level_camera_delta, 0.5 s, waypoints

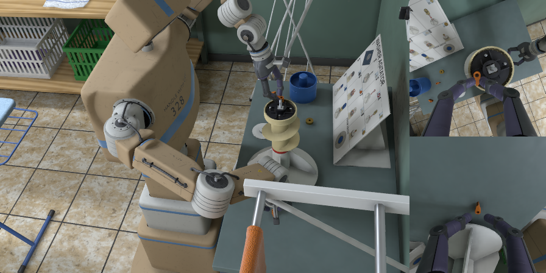R 63 1275 870, 1 95 31, -100 0 5, 22, tips 0 -19 146, 0 19 147. L 101 973 1073, 27 95 -15, -52 1 -85, 4, tips 0 10 146, 0 -10 146. Base. Camera 1325, -9 72 69, 99 13 0

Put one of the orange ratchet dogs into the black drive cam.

R500502500500500500499i500500499 L500503500500500500496t500494498i500511496 B500500500
